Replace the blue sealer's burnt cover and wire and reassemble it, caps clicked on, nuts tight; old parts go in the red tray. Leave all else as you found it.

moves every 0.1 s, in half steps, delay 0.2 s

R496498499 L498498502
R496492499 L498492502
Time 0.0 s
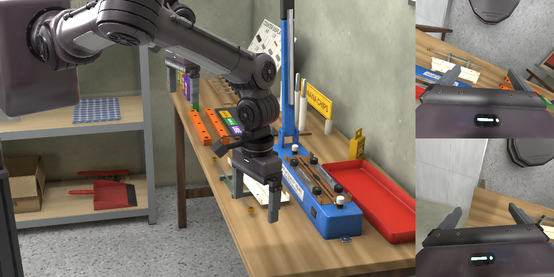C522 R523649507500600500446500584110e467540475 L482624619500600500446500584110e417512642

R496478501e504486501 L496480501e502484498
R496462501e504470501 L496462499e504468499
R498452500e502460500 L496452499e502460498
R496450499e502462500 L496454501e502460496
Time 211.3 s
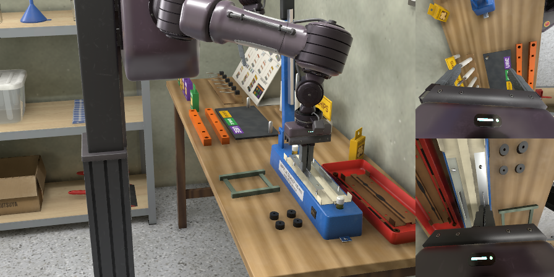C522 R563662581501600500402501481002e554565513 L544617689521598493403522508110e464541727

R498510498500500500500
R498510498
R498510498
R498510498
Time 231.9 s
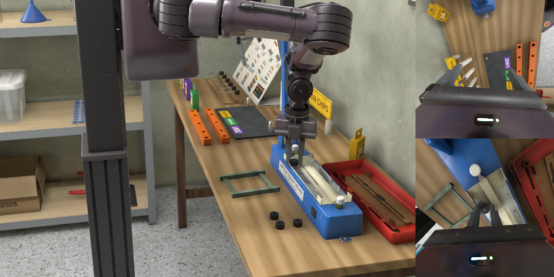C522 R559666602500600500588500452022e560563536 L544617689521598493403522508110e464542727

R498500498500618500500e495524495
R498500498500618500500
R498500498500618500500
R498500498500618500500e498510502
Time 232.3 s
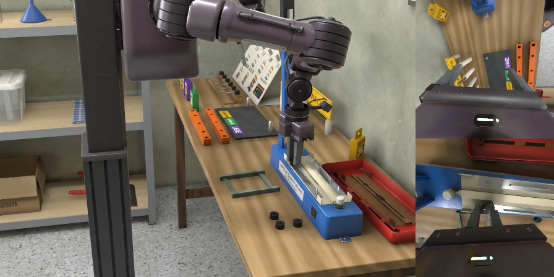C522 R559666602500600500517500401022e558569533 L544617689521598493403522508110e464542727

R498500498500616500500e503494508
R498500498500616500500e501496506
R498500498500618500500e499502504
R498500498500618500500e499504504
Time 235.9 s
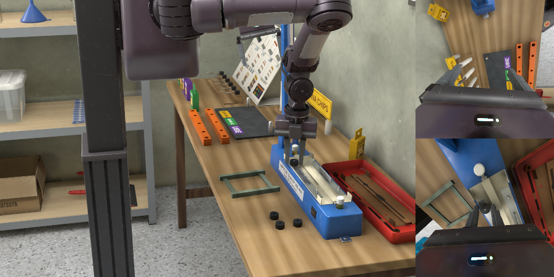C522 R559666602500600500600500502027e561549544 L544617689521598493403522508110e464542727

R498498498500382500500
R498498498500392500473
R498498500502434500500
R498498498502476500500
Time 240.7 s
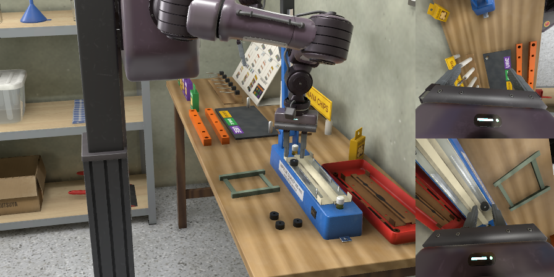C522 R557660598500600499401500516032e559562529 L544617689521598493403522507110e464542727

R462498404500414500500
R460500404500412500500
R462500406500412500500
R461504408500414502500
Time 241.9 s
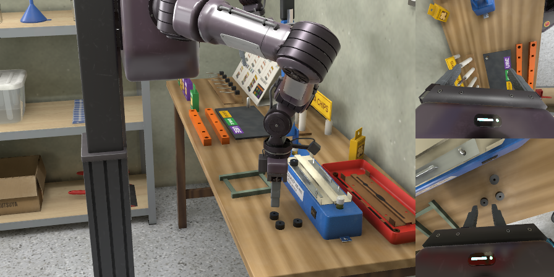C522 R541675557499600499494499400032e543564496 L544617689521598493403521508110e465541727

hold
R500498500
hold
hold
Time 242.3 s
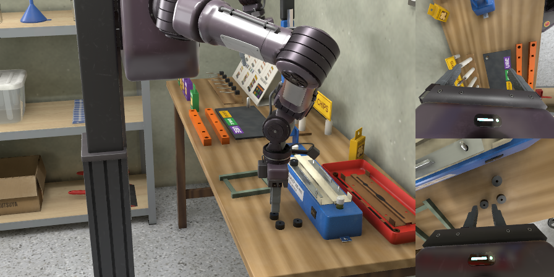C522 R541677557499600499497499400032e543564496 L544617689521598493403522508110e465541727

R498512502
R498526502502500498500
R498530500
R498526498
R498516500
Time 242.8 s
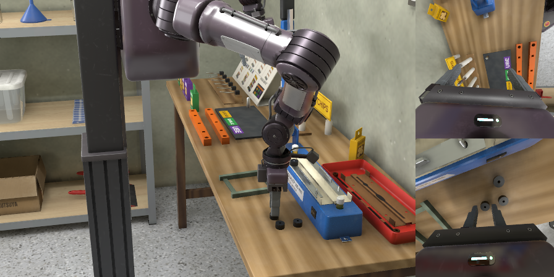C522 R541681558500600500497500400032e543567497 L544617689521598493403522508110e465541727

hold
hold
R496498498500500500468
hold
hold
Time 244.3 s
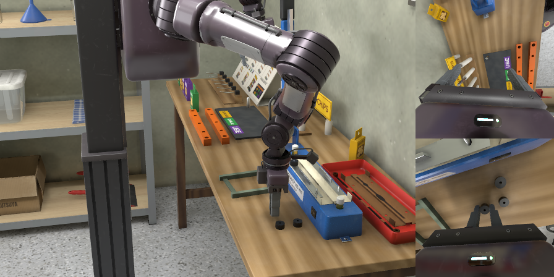C522 R540677558500600500509500400021e543563495 L544617689521598493403522508110e465541727

R519428527500414500500
R534452549498410500500
R548478569500406500500
R554492580500404500500e553484588
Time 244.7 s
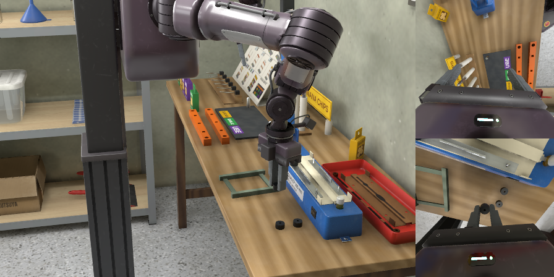C522 R544660562500600501568500426021e547554500 L544617689521598493403522508110e465541727

R554498582500406498500e546482595
R552498579500406498500
R554498580502404500500
R555498578502404500500
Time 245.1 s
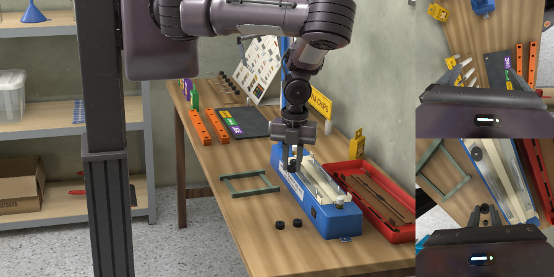C522 R556659580500600500600500491021e557550520 L544617689521598493403521508110e465541727

R553498575500406500500
R548500569500414498500
R541504558502428498500
R524514535502456500500
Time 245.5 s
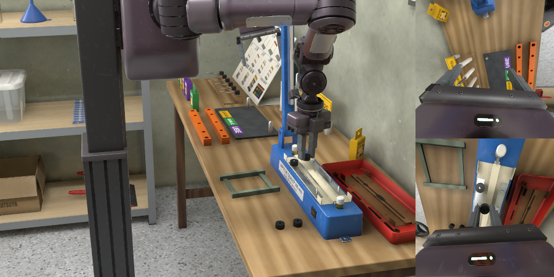C522 R568659598499600499581501559021e561547539 L544617689521598493403522508110e464541727

R510520513500484500500
R502514500
hold
hold
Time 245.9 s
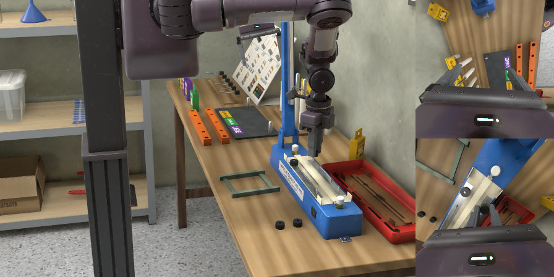C522 R573662605500600499562501579021e561549546 L544617689521598493403522508110e464541727

hold
R498500500
R498504500
R496506499
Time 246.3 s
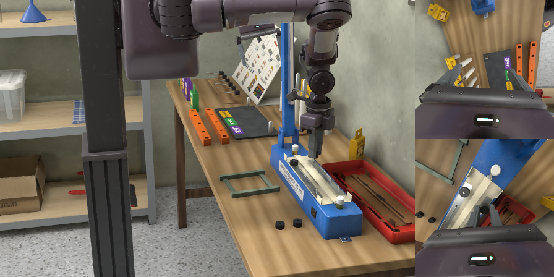C522 R573662605500600500562500578021e561549546 L544617689521598493403522508110e464541727

R496508498502498500500
R498510498
R499512496500500498500
R499518496
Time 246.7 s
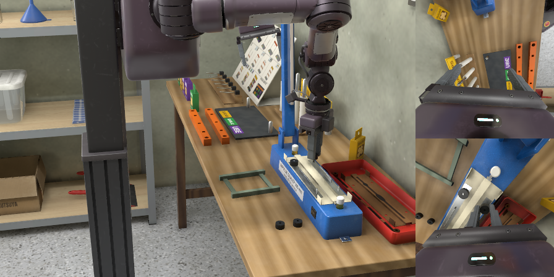C522 R573664605500600500561500579021e561549546 L544617689521598493403522507110e464541727

R500500498
hold
hold
hold
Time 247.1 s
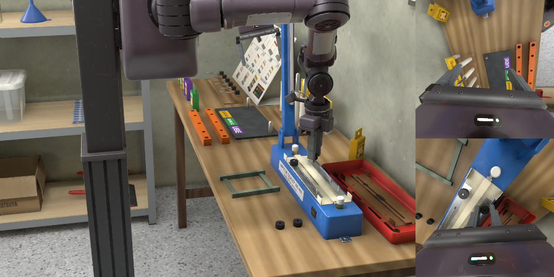C522 R573664605501600500562500579021e561550546 L544617689521598493403521508110e465541727

hold
hold
hold
R497500494
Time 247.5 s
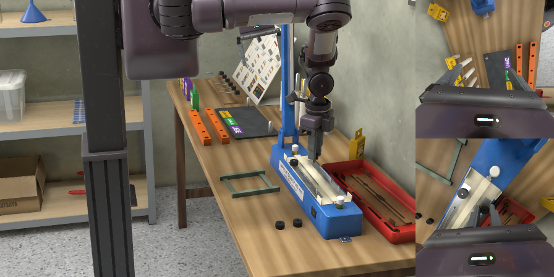C522 R573664605501600500562499579021e561549546 L544617689521598493403522508110e464541727

R495498493
R497502494
R499506496
R499510496500500502500
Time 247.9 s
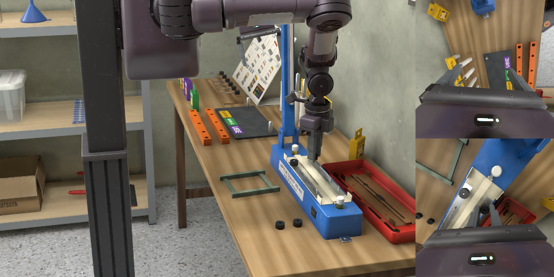C522 R573664605500600500562499579021e561549545 L544617689521598493403522508110e464541727

R497514496
R496512498
R496506498
R497502496
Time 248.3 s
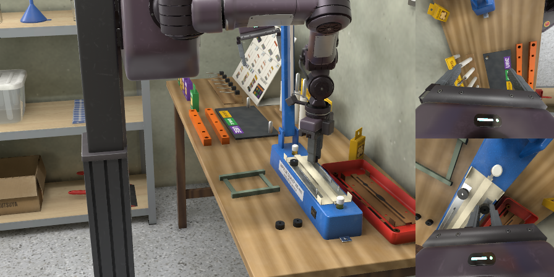C522 R573666605500600500562500579021e561551546 L544617689521598493403521508110e464541727

hold
hold
R497500496500550500500
R497500496500600500500
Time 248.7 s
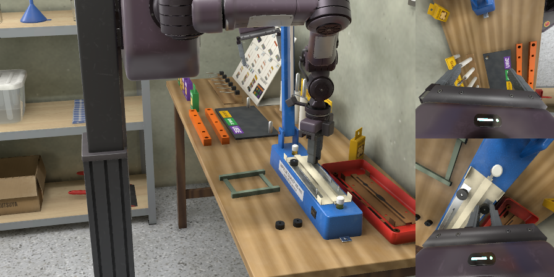C522 R573666605500600500565500576021e561551546 L544617689521598493403522508110e464541727

R497500496500616500500
R497500496500618500500
R497500496500618502500
R497500496500618500500
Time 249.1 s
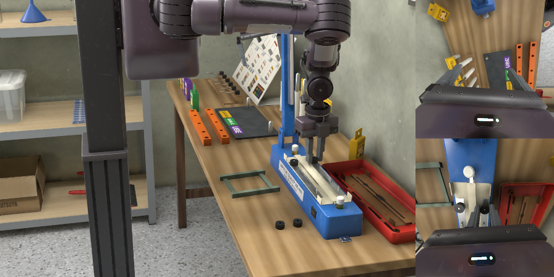C522 R573666605500600500600500509021e561558542 L544617689521598493403522508110e464541727

R497500496500618500500
R497500496500616500500
R497500496500618500500
R497500496500618500500e494526497
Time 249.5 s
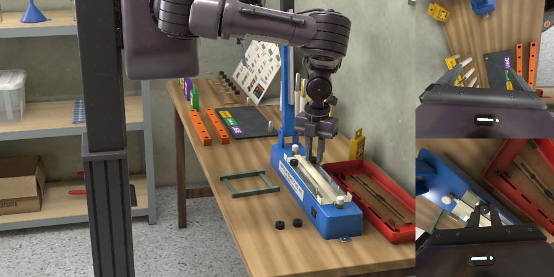C522 R573666605500600500562500421021e559566538 L544617689521598493403522508110e464541727

R499500496500618500500
R499500496500618500500e494522499
R499500496500618500500e496510498
R499500494500616500500e500500502
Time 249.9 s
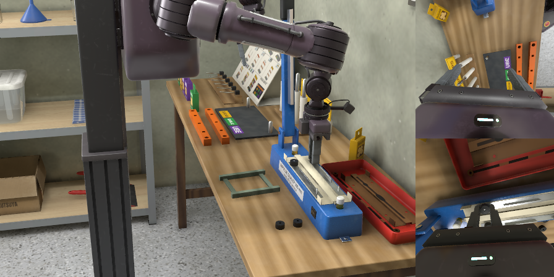C522 R573666605501600500477500403021e558571537 L544617689521598493403522508110e464541727

R499500494500616500500e500502502
R497500494500618500500e500498500
R497500494500618500500e500500502
R497500494500616500500e500500502
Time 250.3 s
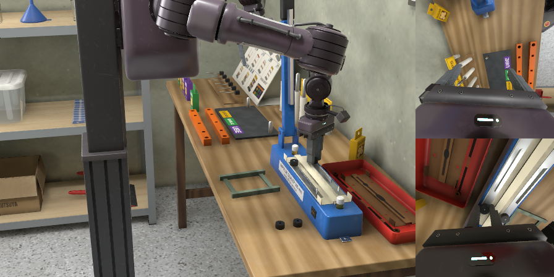C522 R573666605500600500410500457021e558571537 L544617689521598493403522507110e464541727

R497500494500616500500e500500502
R497500494500618500500e500500502
R497500494500618500500e501498504
R497500494500616500500e500502502
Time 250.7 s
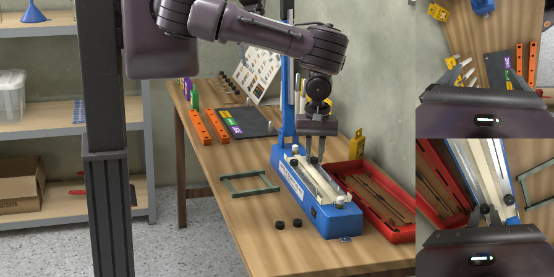C522 R573666605500600500410500543021e558571537 L544617689521598493403522508110e464541727

R497500494500616500500e500502502
R497500494500608500510e500504502
R497500494500566502506
R497498494500524502500
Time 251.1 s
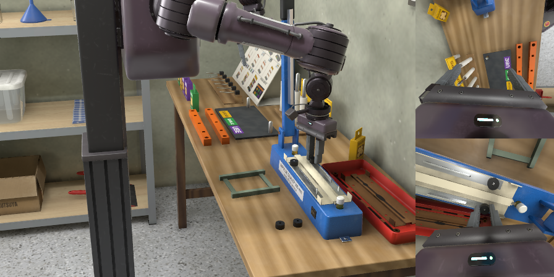C522 R573667605500600500463500593021e558571537 L544617689521598493403522508110e464541727

hold
R498498500
hold
R498500500500492500500
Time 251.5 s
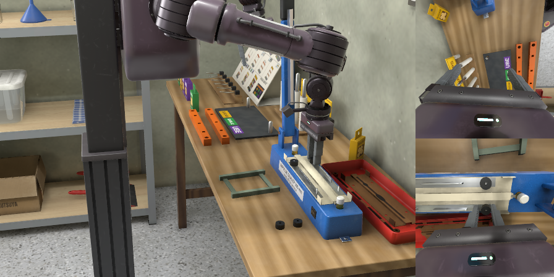C522 R573666604499600500473500596027e558572537 L544617689521598493403522508110e464542727

R498500498500450500500
R498498498500406498500
R498496498500386498500e508468513
R498498498500384500500
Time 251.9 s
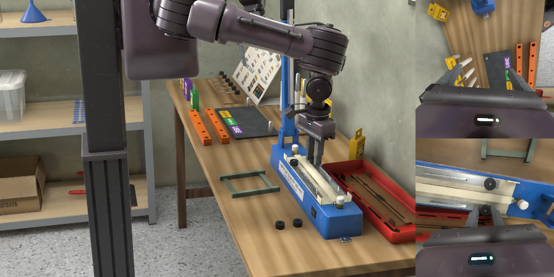C522 R573667604500600499440500580027e558570538 L544617689521598493403522508110e464542727

R500498498500382500500
R498500498500382500500e506468517
R498498498500384500500
R498498498500384500500
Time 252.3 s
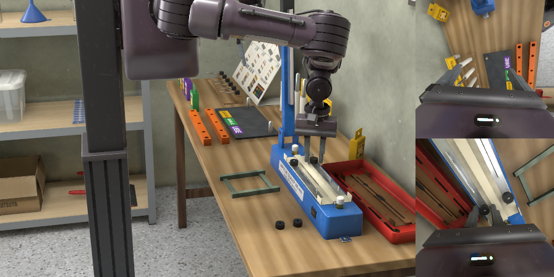C522 R573667604500600499400500502027e560563540 L544617689521598493403522508110e464541727

R498498498500382500500e503470521
R498498498500382500500
R498498500502384500500e503464525
R498498500502384500500
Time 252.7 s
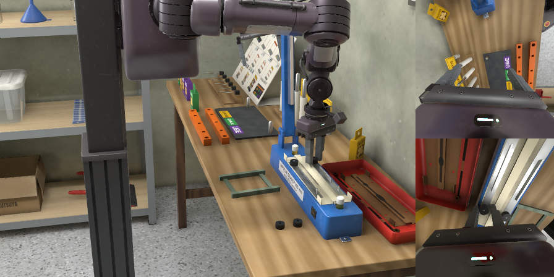C522 R573667604500600499436500423027e561556544 L544617689521598493403522508110e464541727

R498498498500382500500
R498500498500382500500
R498498498500384500500e497478520
R498498498500384500500e499498508
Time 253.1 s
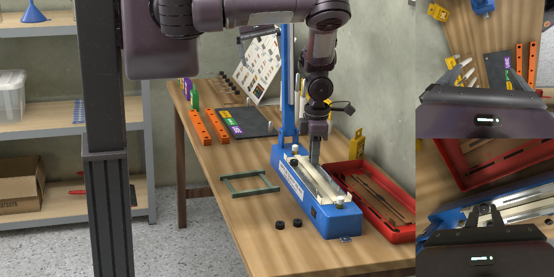C522 R573667604500600500520500402027e561548549 L544617689521598493403522508110e464541727

R498500498502382500500e500502502
R501498496502384500500e500500502
R498498498500384500500e499502504
R498498500500382500500e499504504
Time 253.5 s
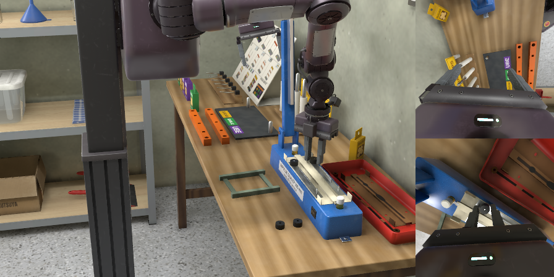C522 R573667604500600500589500454027e560546550 L544617689521598493403522508110e465541727

R498498498500382500500e500508502
R498498498502384500500e500502502
R499500496502382500500e499504504
R498498498500390500473e499498508
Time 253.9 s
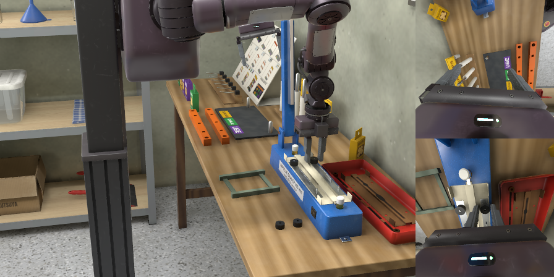C522 R573667604499600500591501541027e560547550 L544617689521598493403522508110e464542727

R498500498500434500500
R498500500500478500500
R498498498
hold
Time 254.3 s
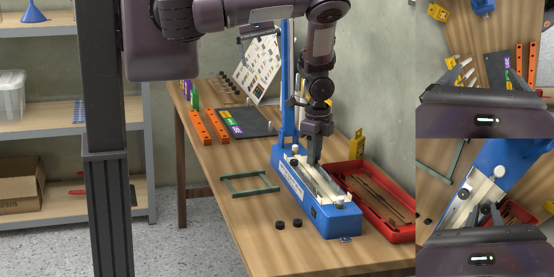C522 R573667605499600500558500582021e560546551 L544617689521598493403521508110e464542727

R497498494500500500500
R497498494500508500500
R499498494500550500500
R499498496500596500500
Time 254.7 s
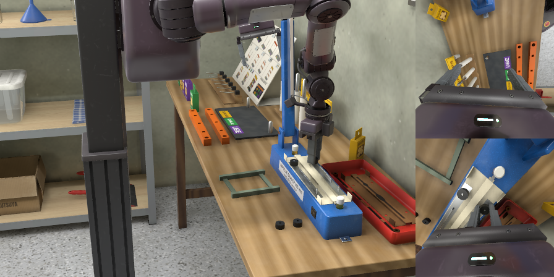C522 R573667605500600500560500580020e560546550 L544617689521598493403521507110e464542727

R499498494500616500500
R497498494500618500500
R497498494500618500500
R497498494500618500500
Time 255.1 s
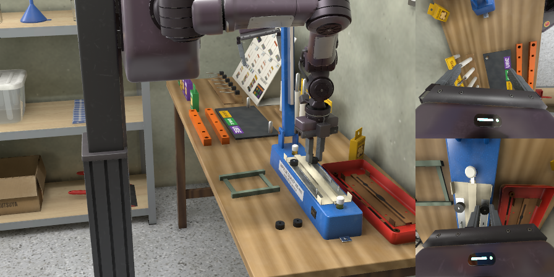C522 R573667605500600500600500502020e561553545 L544617689521598493403521507110e464542727

R497498494500618500500
R497498494500618500500
R497498494500620500500
R497498494500618500500
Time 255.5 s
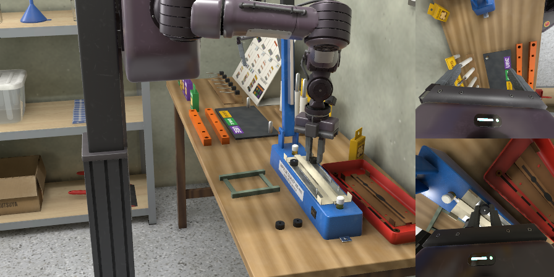C522 R573667605500600501572500431020e560562540 L544617689521598493403522508110e464542727

R497498494500620500500e493528493
R495498493500620502500
R495498495500618502500
R495498495500618502500
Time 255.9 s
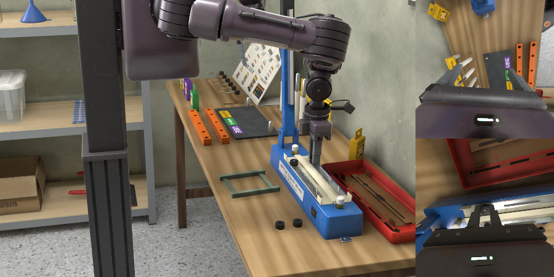C522 R573667605501600500491500400020e559568538 L544617689521597493403522508110e464541727

R495498495500618502500e498510502
R497498496500618500500e501498506
R497498496500618500500e501498506
R497498496500620500500e501498506
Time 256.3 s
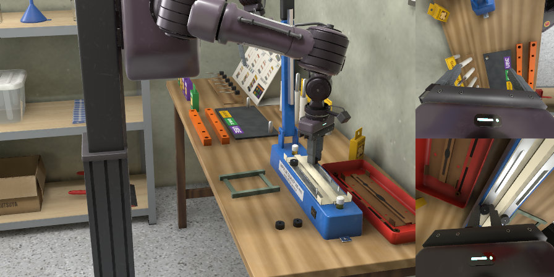C522 R573667605501600500417500445020e558571537 L544617689521598493403522508110e464541727

R497498496500620500500e500502502
R497498496500618500500e500500502
R497498496500618500500e500500502
R497496496500616500500e500498502
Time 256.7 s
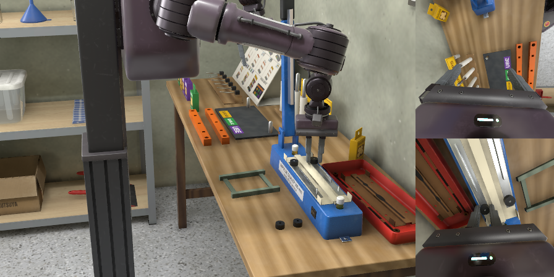C522 R573667605500600499409500542020e558571537 L544617689521598493403522508110e464541727

R499496496500616500500
R499496496500610500510e494518497
R499496496500568500507
R499496496500522500500
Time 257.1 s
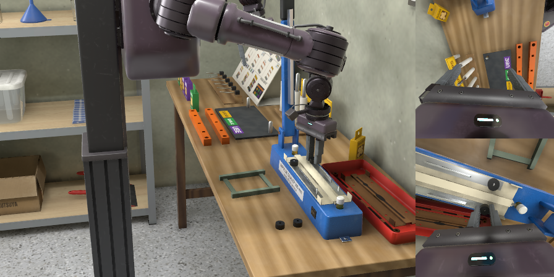C522 R573667605500600500469500595020e557574537 L544617689521598493403521508110e464541727

R499496496500504500500
hold
hold
hold
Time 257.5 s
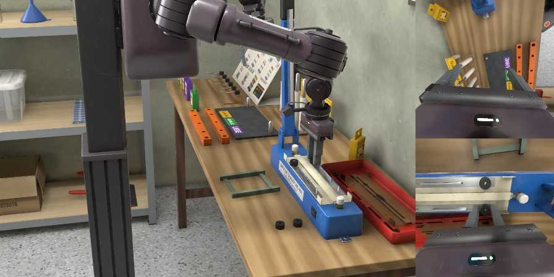C522 R573666604500600500473500596027e557574536 L544617689521598493403522508110e464541727

hold
R498500498
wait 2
R498498498500450500500
R498498498500400500500
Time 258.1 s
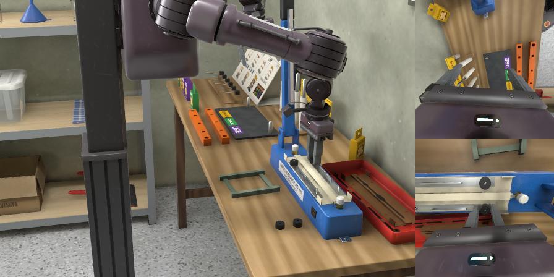C522 R573667604499600500468500595027e557574537 L544617689521598493403522508110e464541727

R498498498500384500500e509470511
R498498498500384500500
R498498498502384500500
R498498498502382500500e508468515
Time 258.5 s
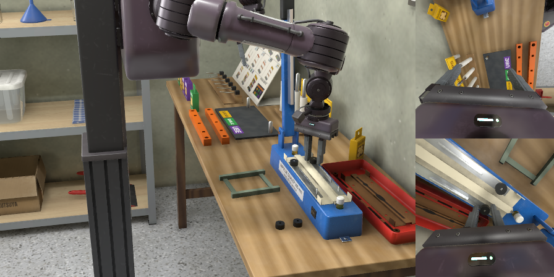C522 R573667604500600499411500546027e559568538 L544617689521598493403522508110e464541727

R498498498500382498500
R498498500500382498500
R498498498500384500500
R500498498500384500500e503464521
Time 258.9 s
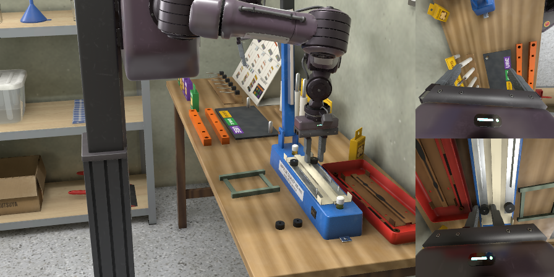C522 R573667604500600500409500459027e560562541 L544617689521598493403522508110e464541727

R498498498500382500500
R498498498500384500500
R496500499500384500500e503466527
R498498498502382500500
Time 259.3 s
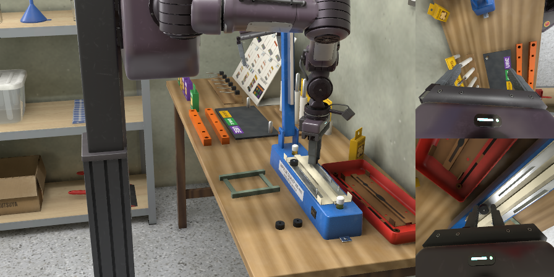C522 R573667604500600500475500403027e561554545 L544617689521598493403522508110e464541727

R500498498502382500500
R498498498500384500500e497480522
R498498498500384500500e499496510
R498498498500384500500e499502506
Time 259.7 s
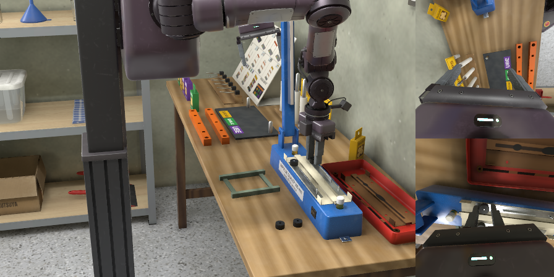C522 R573667604500600500561500420027e560547549 L544617689521598493403522508110e464541727

R498498498502384500500e499500504
R498498498502382500500e500502502
R498500498500382500500e499508504
R498500498500382498500e499510504
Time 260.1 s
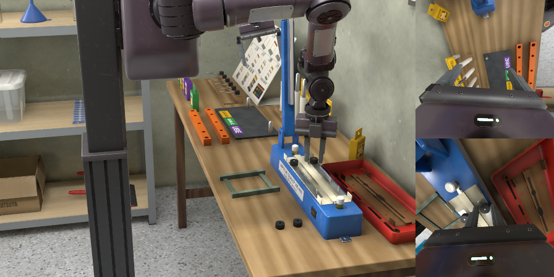C522 R573666604499600500600501498027e560546549 L544617689521598493403522508110e464541727

R498498500502384500500e499504506
R498498498500392500473e499496510
R499498496500432500500
R498498498500478500500
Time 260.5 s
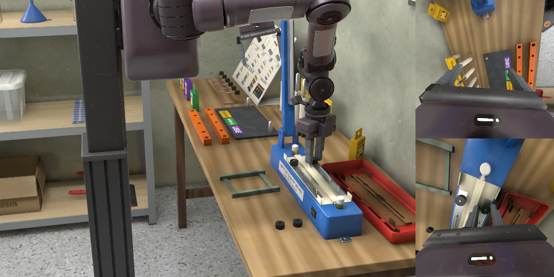C522 R573667604500600500566500575027e560546550 L544617689521598493403522508110e464542727

hold
R498500498500500500500
hold
R497500496500508500500
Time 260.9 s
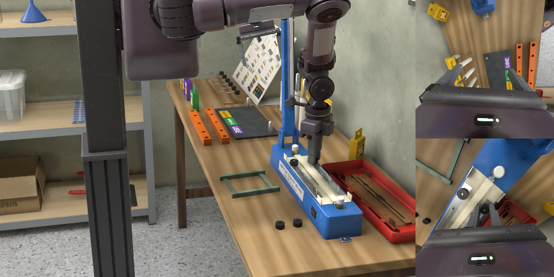C522 R573666605500600500558500582021e560546550 L544617689521598493403522507110e464542727

R497500496500550500500
R497500496500596500500
R497500496500614500500
R497500496500618500500
